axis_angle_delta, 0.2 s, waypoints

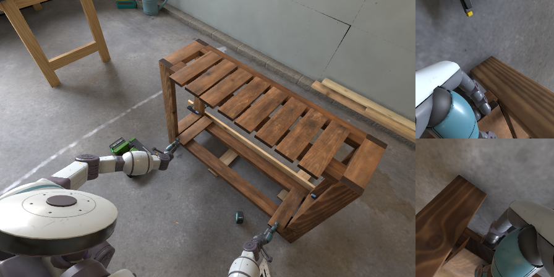R 984 -426 152, 97 0 25, 25 -4 -97, 14, tips 21 41 153, 30 76 154, 6 75 154. L 977 429 183, 98 20 7, 0 -30 95, 30, tips 21 -33 153, 29 -84 155, 6 -83 154. Base. Camera 337 -342 1585, 47 36 -80, 67 -74 6

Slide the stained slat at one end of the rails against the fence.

right position: 0.0 0.0 0.2; rotation: -0.12 -0.99 -0.05 0.6; gripper: 0.0; thumb: 0.1 2.8 -1.1; index: 0.0 -1.4 -0.4; middle: 0.1 -1.1 -0.4
left position: 0.3 0.0 0.0; rotation: 0.98 0.18 0.04 0.1; gripper: 3.0; thumb: -0.1 0.0 0.0; index: 0.0 0.0 0.0; middle: 0.0 -0.1 0.1
base: 0.0 0.0 0.0
